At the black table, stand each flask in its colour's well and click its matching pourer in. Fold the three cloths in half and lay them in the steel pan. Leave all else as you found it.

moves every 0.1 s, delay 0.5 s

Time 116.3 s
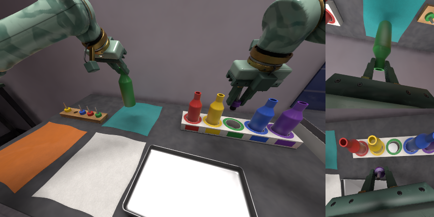C534 R562550324502597526600500496027e609512262 L465535362520576561405500531026e395523294

B498474496
B498481497
B499488498
hold
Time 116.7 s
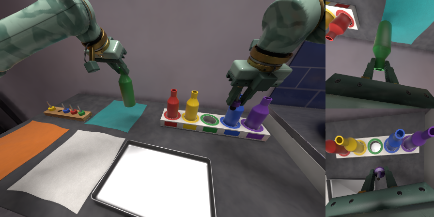C534 R562550324501597526600500496027e610512262 L465535362520576561405500531026e396523294

hold
hold
hold
hold
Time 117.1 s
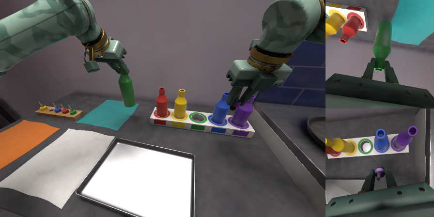C534 R562550324501597526600500496027e611512261 L465535362520577561405500531026e397523293

R502499500 L504499495
R504498502500501500500 L508500491500501500500
R509498504 L515501484500502500500
R513497506500502500500 L522502478500502500500
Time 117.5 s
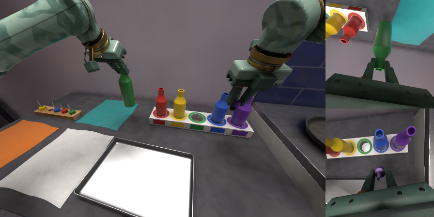C534 R562550324502597526600499496027e612512261 L465535362520576561405500531026e398523293

R517496509501503500500 L531503473501503500500
R520495510501503500500 L537504470501504500500
R522496511500503500500 L541504471500505500500
R523496512500504500500 L544504475500505500500
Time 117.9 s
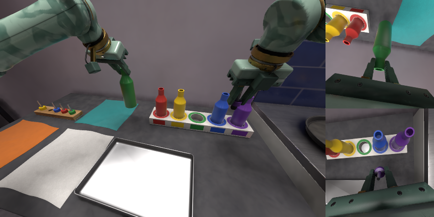C534 R564550325502597526600500495027e612512261 L468536360520577561405500532026e399523293

R522496512501504500500 L547504481500505500500
R522495512501503500500 L549503484500505500500
R522495512501503500500 L550502486500505500500
R521495511500503500500 L550502488500506500500
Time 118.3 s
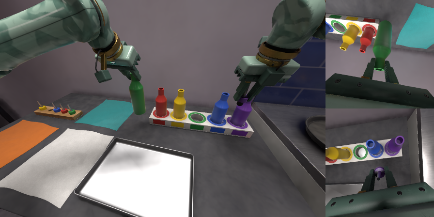C534 R571549329503597526600500491027e613512260 L481538348523576561407500536026e402520295

R518496510500503499500 L550502488500506500500
R514497508501503499500 L550502488501506500500
R510497505 L549502489501505499500
R507498502 L548502491500505499500
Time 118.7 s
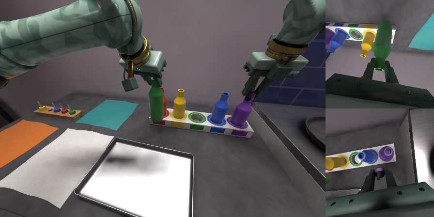C534 R581547335504596526599500486027e614513260 L502540341527577558409500542026e414516300

L542502496500505500500
L535501504501504500500
L526501513
L518501521
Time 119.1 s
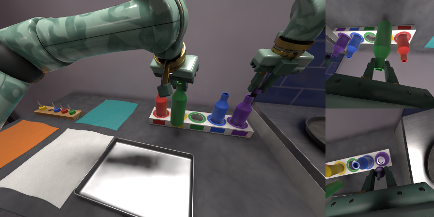C534 R588546339505596526598500482027e613512261 L520542336531577556413499549026e432513304

L512500527500501500500
L509500529
L506501527
L505502523
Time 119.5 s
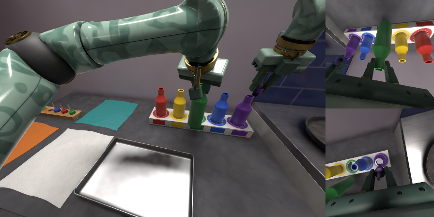C534 R590546340505596526598499481027e613512261 L539543335535577554416500554026e448514305

L503503517
L502503511
L500502506
L499501502
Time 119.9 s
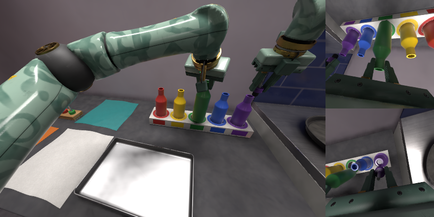C534 R590546340506596527598499482027e613512261 L546544345535577553417500555026e456518306

hold
hold
hold
R500499500 L499499499
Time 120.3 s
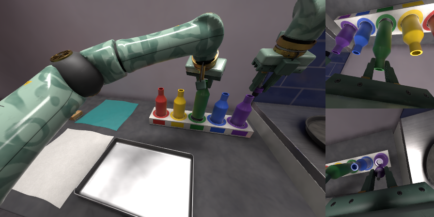C534 R589546340505596527598500482027e613512261 L548546353536577553417500556026e460521307

R500499501
R500499503 L499501499
R501500504500501500500 L499503499
R501500505 L498505499500500499500
R501500506500500500500 L498507499
R501500507 L499509499
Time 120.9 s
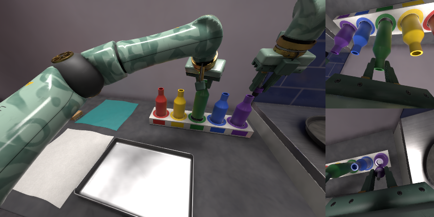C534 R590546340505596527598500482027e613512261 L548547354536577553417500555026e460522307

R502501507 L500511499
R502501505500500500500 L500512499
R501501503 L499512499
R500502502 L499511499
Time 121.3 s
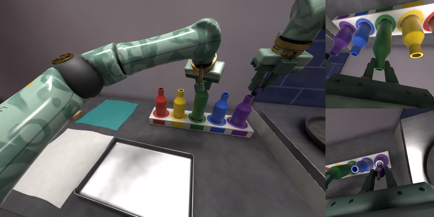C534 R590546342506596526598500481027e611512262 L548549354536577553417501555026e459523307

R500502501 L499509499
L500506499
R500500499 L500504499
L500502499
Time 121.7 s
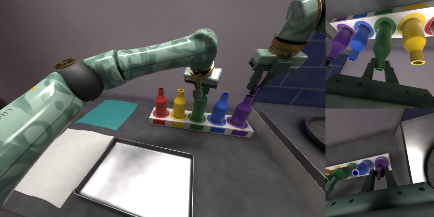C534 R591547345505596526598500481027e609513264 L547554354536576553417501555026e458525308

hold
L499501499
hold
hold
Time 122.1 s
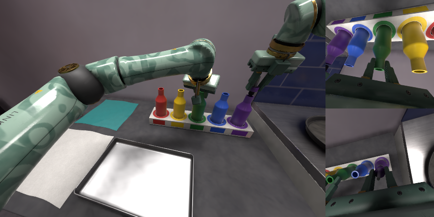C534 R591548346505596526598500481027e609513265 L547558354536576553417501555026e457528309

hold
L500501500500500500523
hold
hold
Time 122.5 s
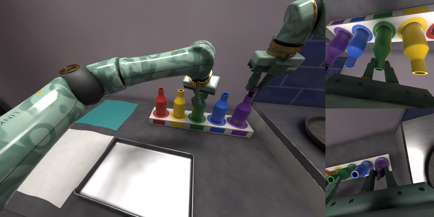C534 R591548346505596526598500481027e609514265 L547559354536576554417501555026e457528309

L500500499
hold
hold
hold
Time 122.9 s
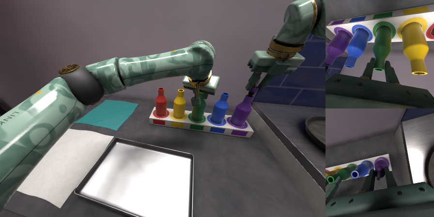C534 R591548346505596526598500481027e609514265 L547559354536576554417501555044e457528309

L499497498
L498495497
L498493496
R499500499 L497491495
R499502499 L496488493
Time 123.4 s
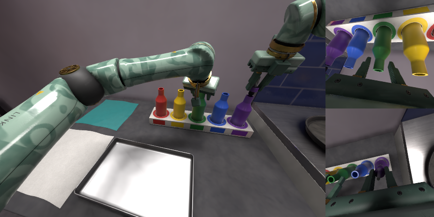C534 R591548346505596526598500481027e609514265 L547559354536576554417501555049e457529309

R500502499 L495486492
R500503499 L495487493
R500504499 L496489494
R499505499 L497492496
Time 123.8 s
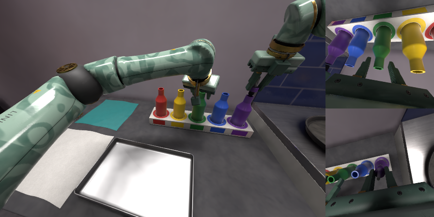C534 R591548346505596526598500481027e609514265 L547557353536576554417501555049e457528309

R499505499 L499495497
R500505499 L500497497
R500505499 L500499498
R500505499
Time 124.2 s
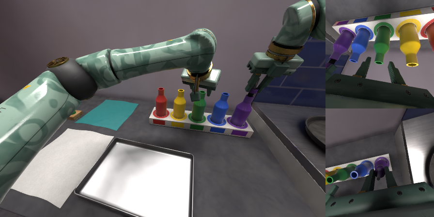C534 R591549346505596526598500481027e610514265 L545552350537576554417501555049e455524309

R500505500
R500504500
R500504500
R500505500
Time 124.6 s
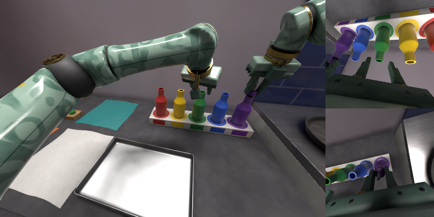C534 R591552345505596526598500481027e611515265 L544550349536576554417501555049e454523308

R500506500
R500507500
hold
hold
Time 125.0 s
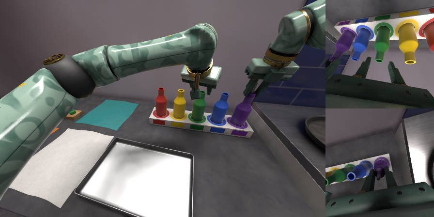C534 R591553346505596526598500481027e611517265 L544550349536576554417501555049e454523309

hold
hold
L501500501
hold
L501500501
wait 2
R500508501
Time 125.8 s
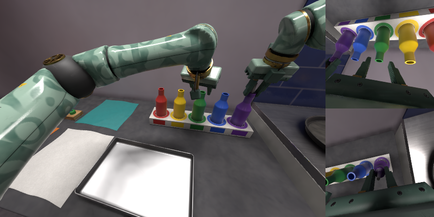C534 R591553346506596527598500481027e612517265 L544551349536576554417501555049e454523309

R500509501
R500510501
R500510501
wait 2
R500508500
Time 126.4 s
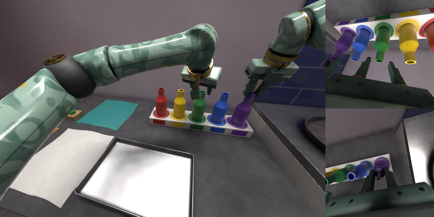C534 R591553346506596527598500481027e612517265 L545551349536576554417501555049e454523309

R500505500
R500502500
R500500499
R500498499
R500497499
R499496499
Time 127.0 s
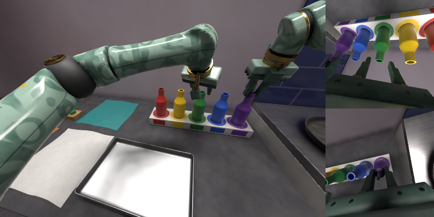C534 R591553346506596527598499481027e612517265 L545551349536576554417501555049e454523309

R499495499
hold
hold
hold
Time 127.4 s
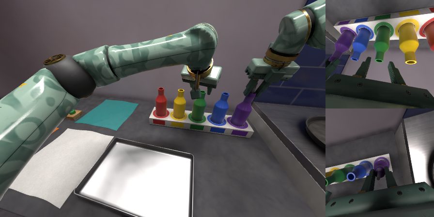C534 R591553345505596526598500481027e611516264 L544550349536576554417501555049e454523308

R500500499
R500501499
R500501499
R499500499
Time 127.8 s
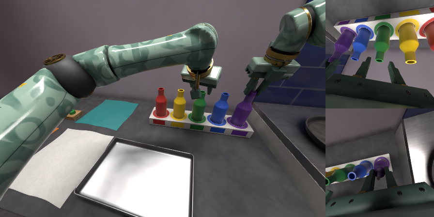C534 R591552345505596526598500481027e611516265 L545550349536576554417501555049e454523308

R499500499
hold
hold
hold
R500499499500500500519
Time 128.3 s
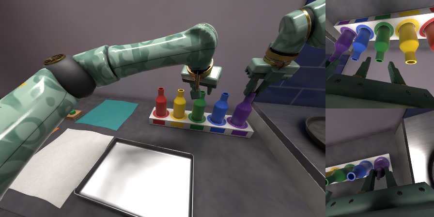C534 R591553345505596526598500481027e611516265 L545551349536576554417501555049e454523308

hold
hold
hold
hold
hold
